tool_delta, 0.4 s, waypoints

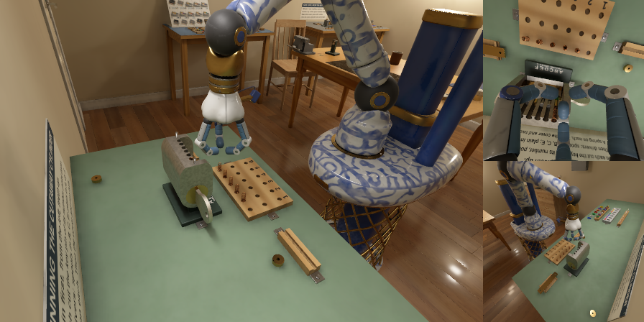R -22 347 526, 0 100 0, 20 0 -98, 18, tips 0 -17 132, 15 9 132, -14 8 132. Base. Camera 514, 4 58 82, 100 -7 0

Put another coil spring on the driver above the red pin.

R564509608500501536501t500500500i500500500m500500500 B500500500
